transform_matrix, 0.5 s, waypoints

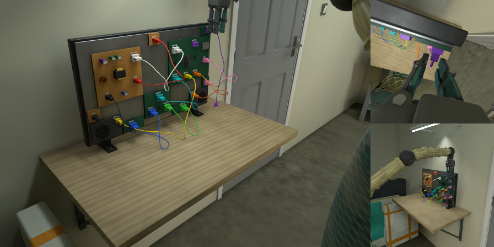R 944 -287 407, 7 1 -100, 12 -99 0, 27. Camera 14 575 589, 71 -54 -45, -60 -80 1
matrix: 0.991 0.115 0.065 0.944 0.115 -0.993 0.006 -0.287 0.066 0.001 -0.998 0.407; gripper: 0.027

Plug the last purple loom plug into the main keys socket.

matrix: 0.996 0.053 0.070 0.857 0.050 -0.997 0.051 -0.297 0.072 -0.047 -0.996 0.455; gripper: 0.040
